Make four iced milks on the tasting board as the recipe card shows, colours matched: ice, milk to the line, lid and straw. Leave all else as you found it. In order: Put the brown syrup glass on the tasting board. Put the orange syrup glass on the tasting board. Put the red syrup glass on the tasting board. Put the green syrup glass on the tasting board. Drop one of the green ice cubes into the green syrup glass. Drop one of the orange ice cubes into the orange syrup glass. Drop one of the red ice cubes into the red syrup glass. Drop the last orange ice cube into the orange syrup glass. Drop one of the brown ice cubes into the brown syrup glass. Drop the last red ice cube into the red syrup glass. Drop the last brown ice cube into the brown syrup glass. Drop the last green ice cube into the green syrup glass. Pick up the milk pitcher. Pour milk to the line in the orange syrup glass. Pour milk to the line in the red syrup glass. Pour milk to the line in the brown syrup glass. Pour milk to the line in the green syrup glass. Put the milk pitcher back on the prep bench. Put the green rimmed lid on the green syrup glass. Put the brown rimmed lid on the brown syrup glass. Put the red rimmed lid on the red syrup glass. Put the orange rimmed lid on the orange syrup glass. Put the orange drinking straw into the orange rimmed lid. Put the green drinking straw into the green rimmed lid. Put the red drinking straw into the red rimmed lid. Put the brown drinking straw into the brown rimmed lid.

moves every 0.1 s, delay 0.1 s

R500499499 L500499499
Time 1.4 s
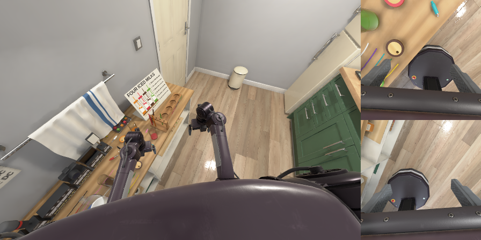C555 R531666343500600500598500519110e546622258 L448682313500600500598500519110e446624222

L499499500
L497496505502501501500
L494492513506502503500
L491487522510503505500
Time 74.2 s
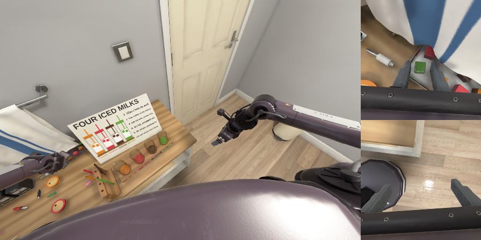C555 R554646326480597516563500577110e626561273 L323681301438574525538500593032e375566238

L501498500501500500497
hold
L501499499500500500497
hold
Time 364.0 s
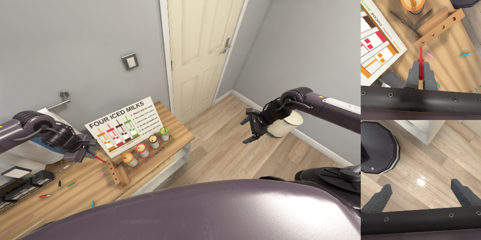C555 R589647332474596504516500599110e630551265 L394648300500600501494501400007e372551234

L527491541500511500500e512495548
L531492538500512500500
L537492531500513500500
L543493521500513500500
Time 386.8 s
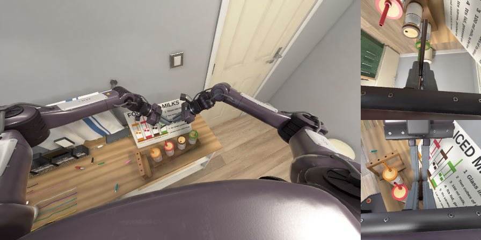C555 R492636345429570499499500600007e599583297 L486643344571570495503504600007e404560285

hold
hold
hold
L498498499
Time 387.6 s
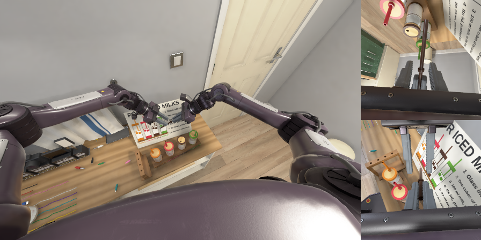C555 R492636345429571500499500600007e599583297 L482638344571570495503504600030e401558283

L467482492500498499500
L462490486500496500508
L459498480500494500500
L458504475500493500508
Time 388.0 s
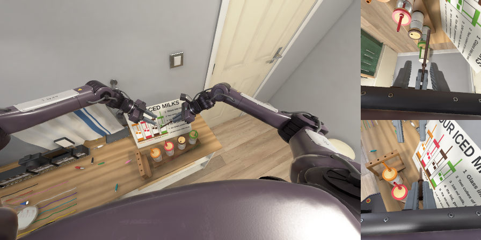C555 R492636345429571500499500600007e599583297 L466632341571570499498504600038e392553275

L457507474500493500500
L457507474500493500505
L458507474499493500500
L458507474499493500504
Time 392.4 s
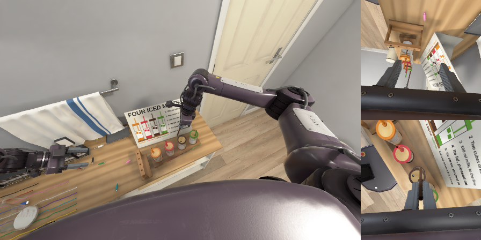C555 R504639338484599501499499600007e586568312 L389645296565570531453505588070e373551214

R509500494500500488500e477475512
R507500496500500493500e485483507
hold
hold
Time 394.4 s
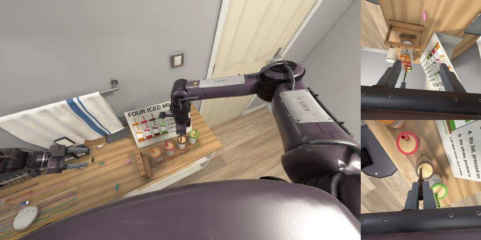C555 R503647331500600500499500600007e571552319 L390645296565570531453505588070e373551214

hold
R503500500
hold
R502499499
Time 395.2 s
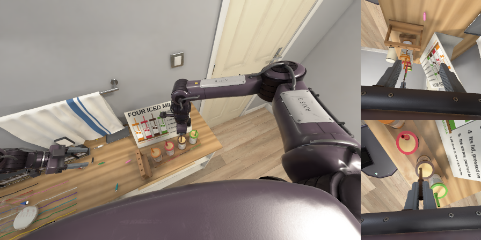C555 R503647332500600499499501600007e571552319 L390645296565570531453505588070e373551214

R499527502496500497500
R499528501496500497500
R501526500497500497500
R502524499498500498500
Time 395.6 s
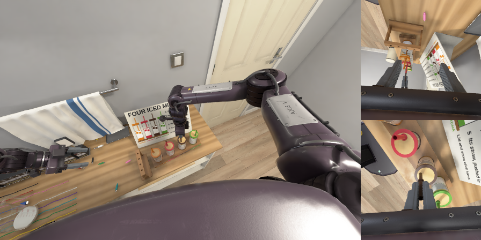C555 R503659332505600493499507600007e565558319 L390645296565570531453505588070e373551214

R503520498
R503515498
R502508499
R502503500
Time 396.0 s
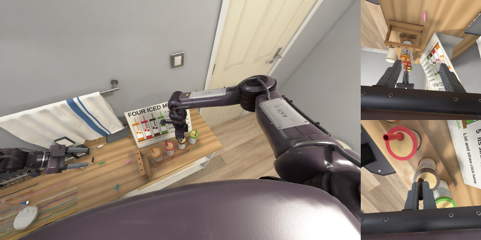C555 R503667332506599491499509600007e562563319 L390645296564570531453505588070e373551214

hold
hold
R502500498502500501500
R502501498504500503500
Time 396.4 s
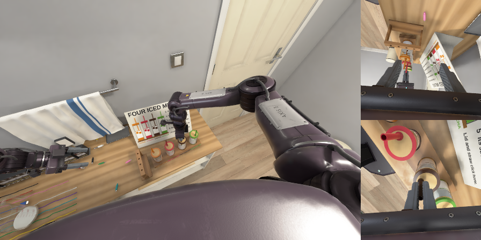C555 R503667332506600492499508600007e562563319 L390645296565570531453505588070e373551214

R503502498505500503500
R502502498504500503500
R502504498503500503500
R501505498502500502500
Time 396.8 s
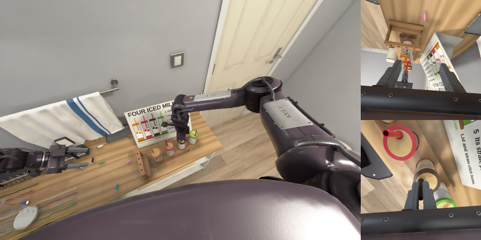C555 R503668332501600498499502600007e566564318 L390645296564570531453505588070e373551214

R502504499
hold
hold
R502502500
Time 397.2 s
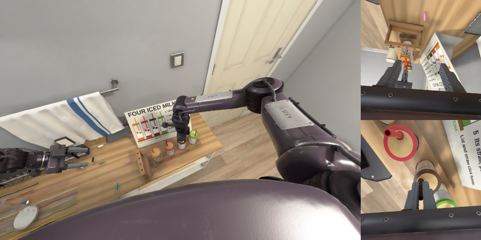C554 R504669332500600499499501600007e567564319 L390645296565570531453505588070e373551215

R502500500500500500519
hold
hold
R502500499
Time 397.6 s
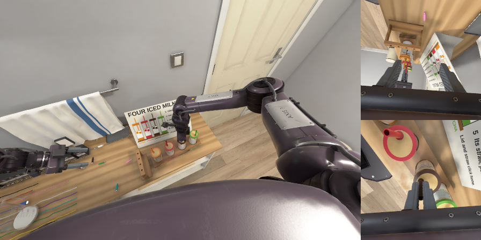C555 R504668332500600499499501600008e568564318 L390645296565570531453505588070e373551215

hold
hold
hold
hold
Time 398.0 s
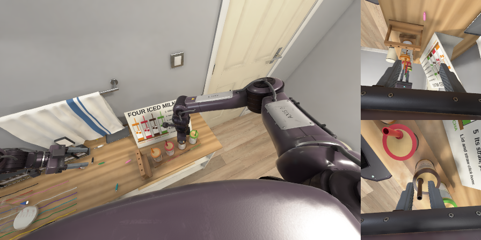C555 R504669332500600499499501600026e568564318 L390645296565570531453505588070e373551214

hold
R501488499
R502476499501500500504
R506470499501503500500e509483501
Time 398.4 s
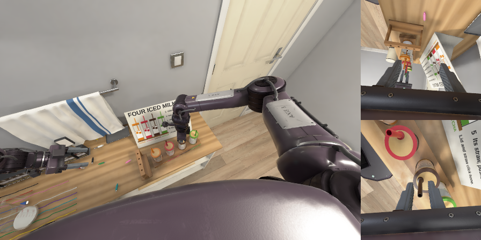C555 R504665331500600499499501600026e568563318 L390645296565570531453505588070e373551214

R512469499501506501506e514482500
R524475499501513502500
R537484499502521502508
R543488500503524503500
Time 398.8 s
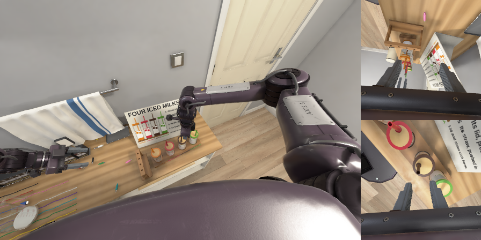C555 R511654331499600502514499599036e577556318 L390645296565570531453505588070e373551214

R544489500503524503505
R544490500503525503500
R542491500503525503505e538495476
R543492499503524502500e536494474
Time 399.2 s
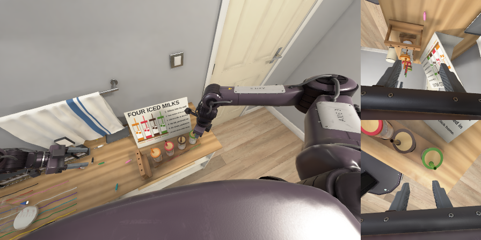C555 R530649332495600508550495586046e597555309 L389645296564570531453505588070e372551214

R544492500504524502505e534495471
R544492500504525503500
R544493500503525503504
R544493499503524503500
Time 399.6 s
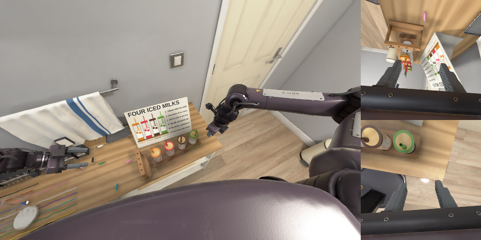C555 R549645333496599515579494561055e614553295 L389645296565570531453505588070e373551215

R544493500503524502505
R544493500503524502500
R544493500503524503505
R544492500504524503500
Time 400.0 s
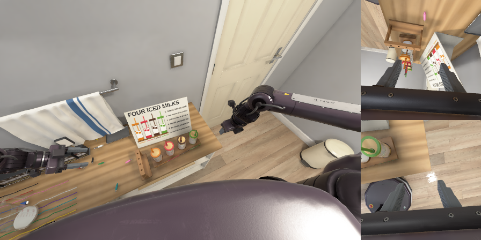C555 R568643333499598521596496528065e624552279 L389645296565570531453505588070e372551215

R543492499503524502503
R538494499503521502500
R531495500503517502500
R523496499502513501500
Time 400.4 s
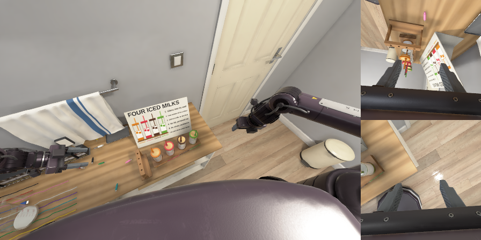C555 R585640333502597525600499494068e630550264 L389644296564570531453505588070e372551215

R515497499501509501500
R507499499
R502500499500501500505
hold
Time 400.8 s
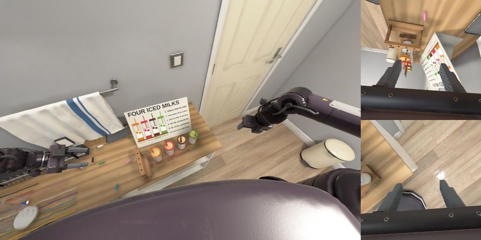C555 R590639333504596526599500484068e631550259 L389645296564570531453505588070e372551215

hold
hold
R501499499500500500505
R501499499500500500497
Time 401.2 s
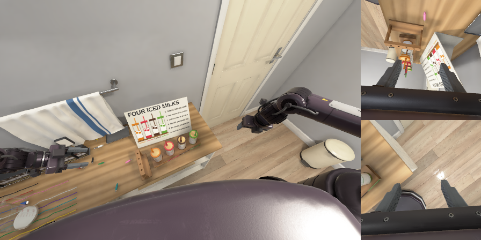C555 R590639333504596526599500483073e631550259 L389645296564570531453505588070e372551215

hold
hold
R500500499500500500507
hold
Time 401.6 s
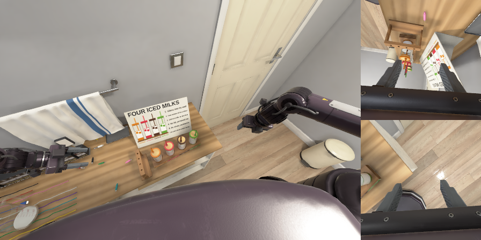C555 R590639333504597526599500483070e631550259 L389645296564570531453505588070e372551215

hold
hold
hold
hold
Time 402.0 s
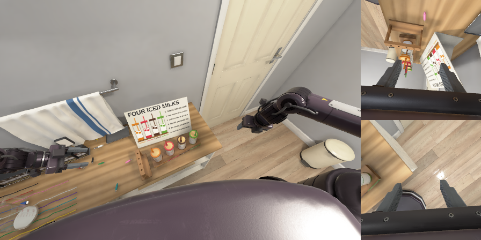C555 R590639333504597526599500483070e631550260 L389645296564570531453505588070e372551215

hold
hold
hold
hold
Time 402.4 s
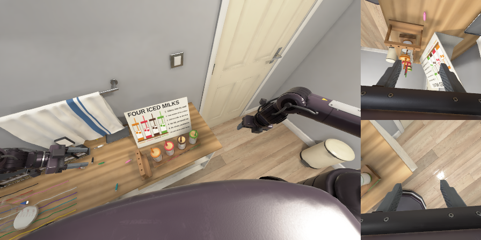C555 R590639333504597526599500483070e631550260 L389645296564570531453505588070e372551215

hold
hold
hold
hold
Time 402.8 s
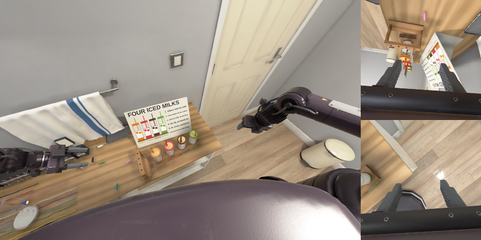C555 R590639333504597526599500483070e631550260 L389645296564570531453505588070e372551215

done
